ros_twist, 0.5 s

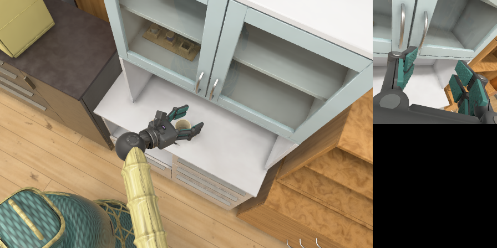R 583 215 569, 89 28 -35, 33 -94 10, 69. Camera 414 -135 1490, 15 34 -93, 95 -30 5

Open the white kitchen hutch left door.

twist: {linear: {x: -0.025, y: 0.074, z: 0.015}, angular: {x: 0.09, y: 0.19, z: 0.81}}
gripper: {position: 0.060}
